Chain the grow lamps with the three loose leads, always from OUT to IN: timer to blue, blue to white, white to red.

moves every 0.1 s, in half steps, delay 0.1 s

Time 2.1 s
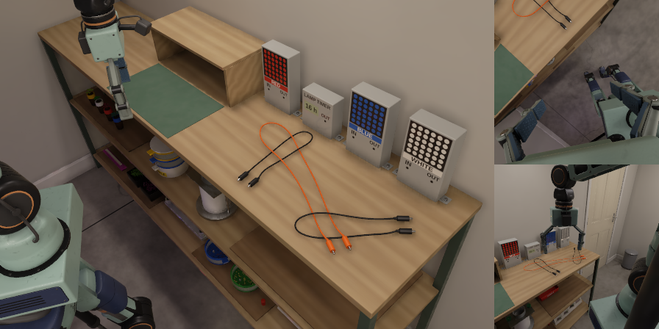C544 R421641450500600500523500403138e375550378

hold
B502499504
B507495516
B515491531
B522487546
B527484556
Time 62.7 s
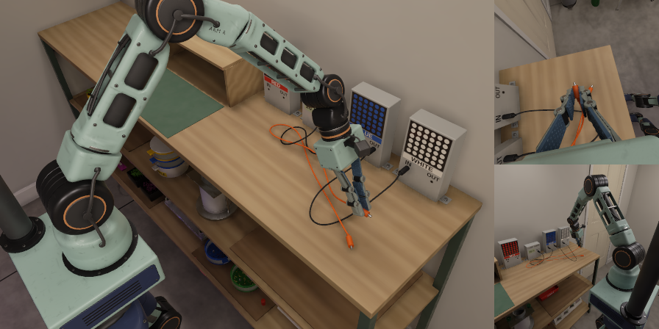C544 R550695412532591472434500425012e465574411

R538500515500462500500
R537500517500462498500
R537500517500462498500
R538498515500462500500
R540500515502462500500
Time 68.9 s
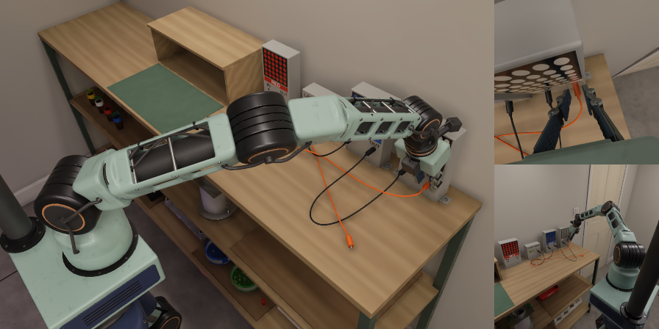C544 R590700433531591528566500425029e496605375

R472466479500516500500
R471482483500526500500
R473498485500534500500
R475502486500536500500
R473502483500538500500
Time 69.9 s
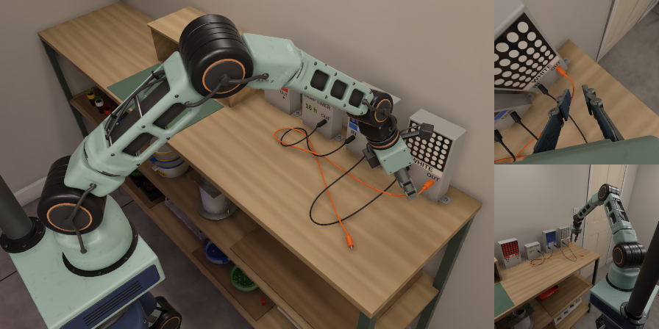C544 R575697424542590504510500401029e481582391

R473504485500538502500e479486538
R471504483500538500500e480488543
R472504487500538500500e480492543
R470504487500538502500
R473504485498538501500
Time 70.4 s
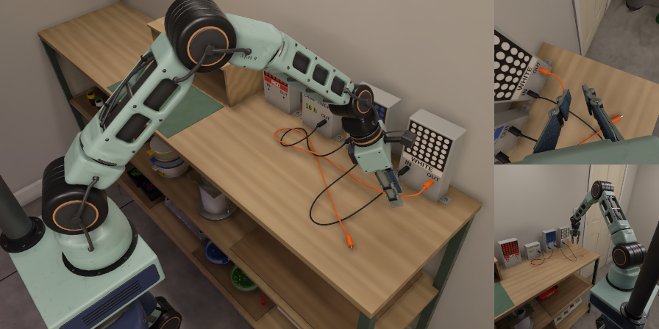C544 R568698420541591490474501403029e475579402

R473504483498538500500
R471504485500538500500
R471504485500538500500
R473504485500538500500
R473504485500538502500
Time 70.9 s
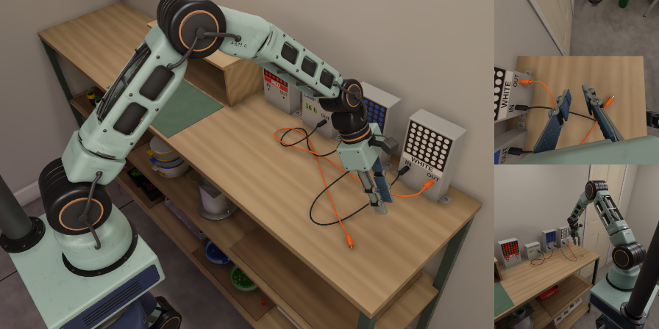C544 R560699416535591476441501419029e472579410

R471504485500538502500
R471504485498538500500
R471504485498538500500
R473504485500536500500
R473504485500536502500
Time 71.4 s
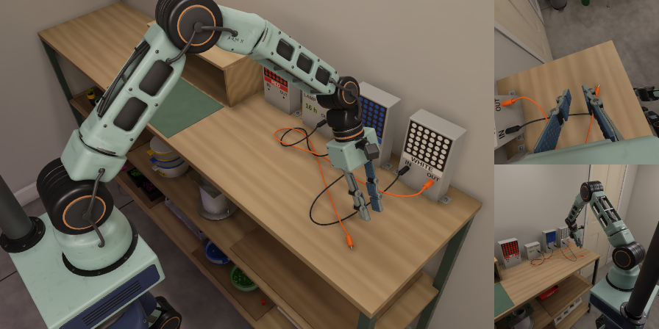C544 R552700411524591465416501445029e470581416

R472504487500536502500
R471504485500538500500e505506503
R471504483500538500500
R475510486500536500500
R481520492500536500500
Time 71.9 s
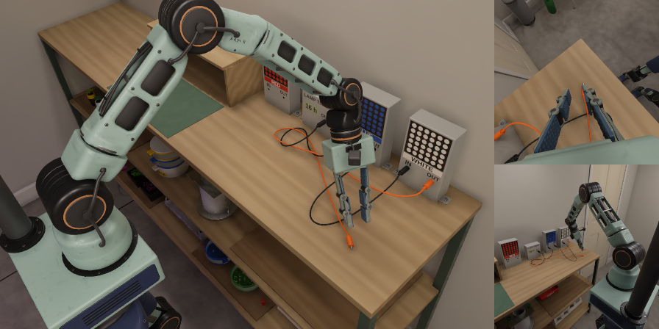C544 R544701407510591459403500477029e471583417

R487526495500530502500
R495526497500520502500
R499518498500510500500
hold
hold
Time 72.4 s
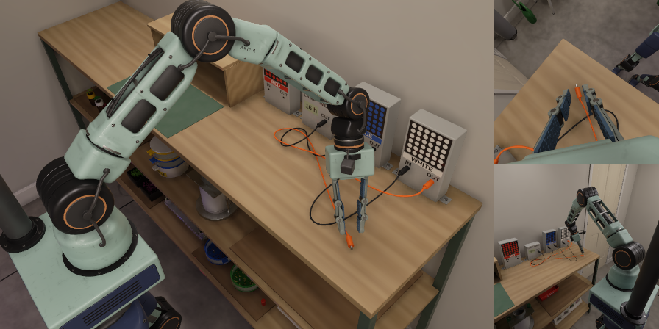C544 R543706407503591458400500494029e474588419

R500500500500500500500
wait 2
R500508500
R500518500
R500530500
R500536500
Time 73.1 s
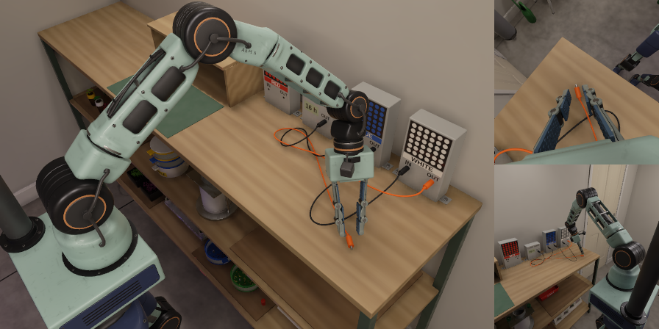C544 R543710407503591458400500494029e476590420

R500534500
R500528502
R500518502
R500512500
hold
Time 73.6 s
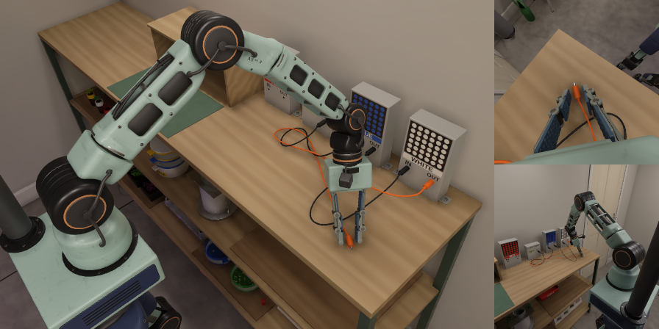C544 R543716407503591458400500494029e478594422

hold
R500502500500502500490
R500502500500502500490
R500502500500500500490
R502502500500500500477
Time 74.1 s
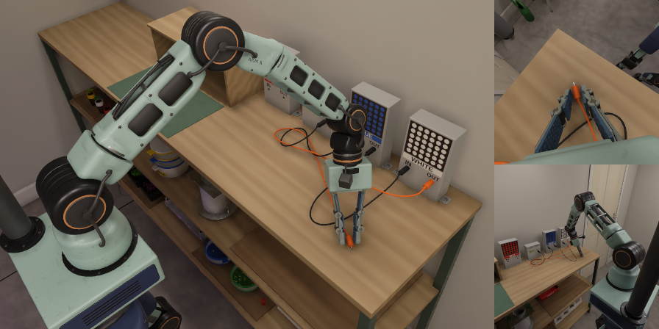C544 R543716407502591458400500494019e478594422

hold
hold
hold
hold
hold
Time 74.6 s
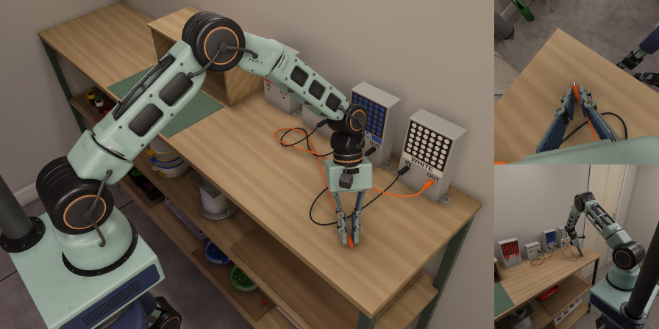C544 R543717407502591458400500495012e478594422

hold
R500490500
R498478501500498500500
R492466515500492500500
R486460532500484500500
R477466554500476500500
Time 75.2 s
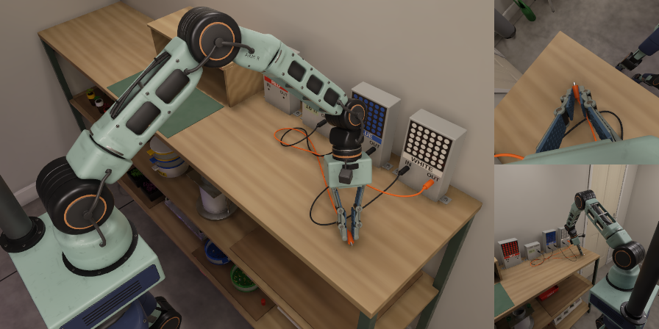C544 R542711409504591458400500490012e474589422

R471474569500468500500
R467478579498464500500e459474517
R465480580498464501500
R464482582500462502500
R466482583502462500500
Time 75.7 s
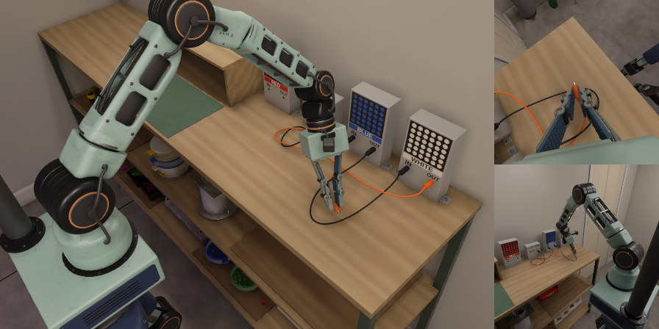C544 R534704429517590461408500460012e462582427

R466484583502462500500
R465492580500464500500
R466496583500464500500
R464500582500464500500
R464500582500462500500
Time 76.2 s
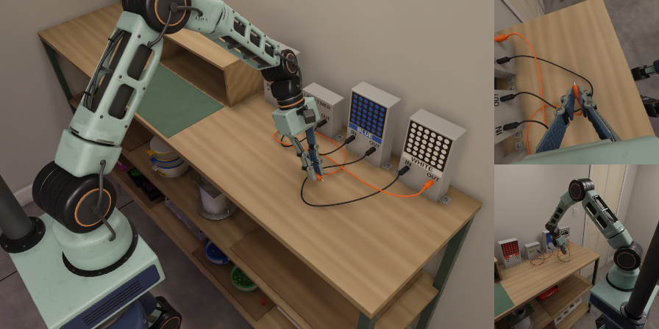C544 R524701451529590469428500430012e453579432

R464500584500460500500
R466500583502462500500
R466500583502464500500
R464500584500464500500e489504514
R464500582500462500500e491506512
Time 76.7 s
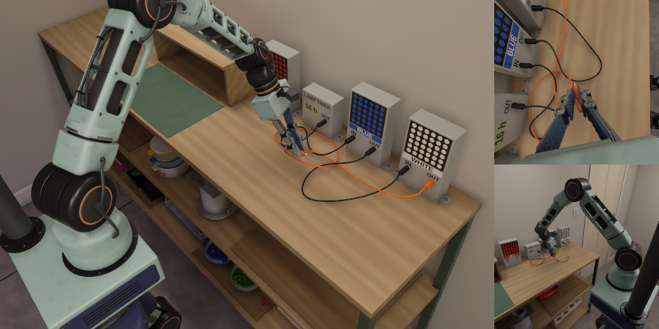C544 R515702474538591482457500409012e447580436

R466500583502462500500
R464500582502462500500
R464500584502462500500
R464500584500464500500
R466500583500464500500
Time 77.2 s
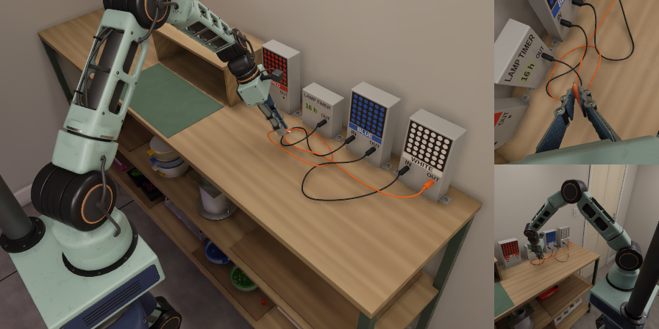C544 R505702497542591497492500400012e444583440

R465502580502462500500
R464504584502462500500
R466504583500464498500
R464504582502462500500
R465504580502462500500e513526515
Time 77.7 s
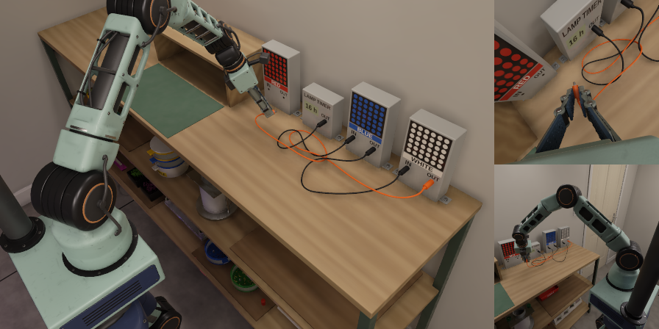C544 R497702518541591509524499403012e443587445

R469504579502462500500
R474504576502464500500
R489502563502466500500
R503502548502468500500
R512502527502476500500
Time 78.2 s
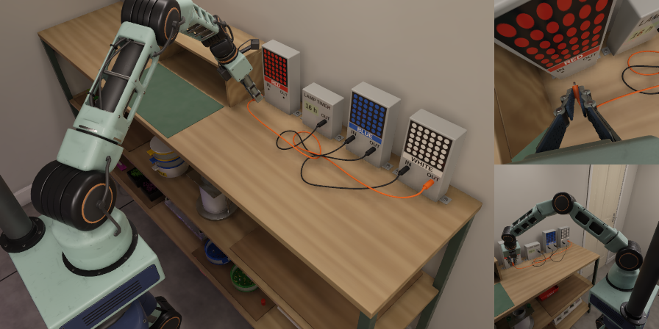C544 R489704540535591524558500418012e449597449

R513500515500484500500
R508498508
hold
hold
hold
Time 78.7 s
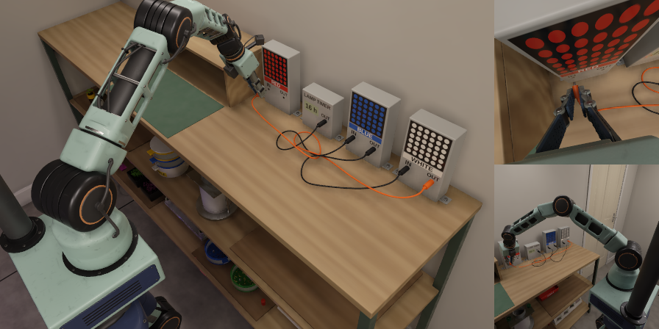C544 R492704543532591528566500425012e452598448

hold
hold
R501500502
R505500505
R510500509
R512498509
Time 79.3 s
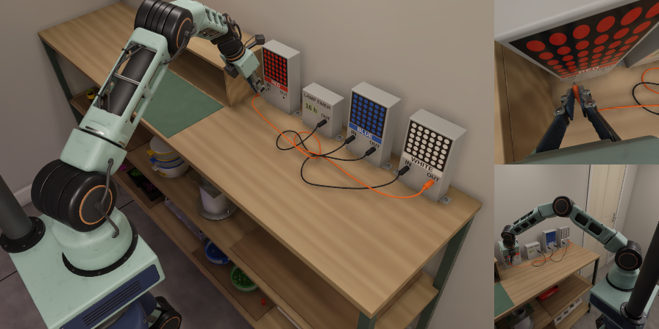C544 R493704544532591527566500425012e452600449

R512500509
R512500509500500498500
R512498511503500497500
R514496511505500495500
R517494514
